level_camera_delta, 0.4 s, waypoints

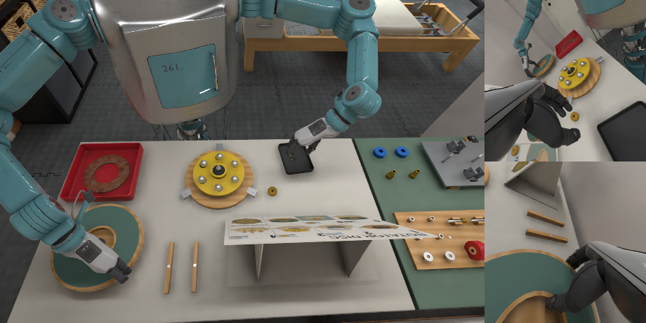R -305 682 142, -7 100 6, 79 9 -61, 64, tips 16 10 125, 19 89 126, 4 89 125. L 197 594 435, 1 100 0, 95 0 30, 33, tips 15 -23 124, 24 -71 125, 6 -71 126. Base. Camera 736, 3 83 56, 100 -3 0

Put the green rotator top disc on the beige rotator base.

R530440520501501501485t505558476i500456490m501476495 L499500500500499500501t500501500i500500500m500500500 B500501500
